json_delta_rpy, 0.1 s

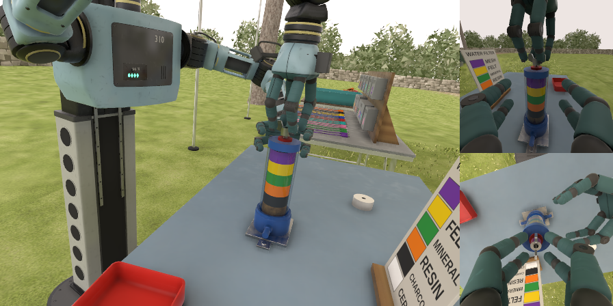R 542 -50 221, 0 0 -100, 4 100 0, 24, tips 19 -20 131, 19 20 131, -19 20 131, -19 -20 131. L 513 20 165, 37 -93 0, -93 -37 0, 76, tips 19 46 131, 19 -46 131, -19 -46 131, -19 46 131. Base. Camera 707 -521 320, -48 81 -32, 84 54 9

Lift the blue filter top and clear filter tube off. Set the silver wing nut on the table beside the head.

{"left": {"position": {"x": 5.1, "y": -10.4, "z": 0.2}}}
